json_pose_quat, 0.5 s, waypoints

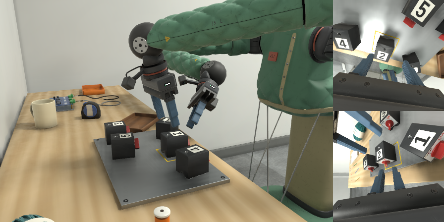R 713 256 875, 63 52 -57, 7 -77 -63, 21. L 806 284 909, -25 -2 -97, 9 -100 0, 74. Camera 1074 946 1130, -36 -89 -27, -93 38 -2
{"right": {"position": [0.713, 0.256, 0.875], "rotation": [0.329, -0.882, 0.083, -0.329], "gripper": 0.021}, "left": {"position": [0.806, 0.284, 0.909], "rotation": [0.005, 0.991, 0.044, -0.125], "gripper": 0.074}}

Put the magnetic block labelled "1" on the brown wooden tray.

{"right": {"position": [0.709, 0.138, 0.883], "rotation": [0.280, -0.893, -0.207, -0.284], "gripper": 0.026}, "left": {"position": [0.783, 0.209, 0.919], "rotation": [0.041, 0.946, 0.298, -0.120]}}
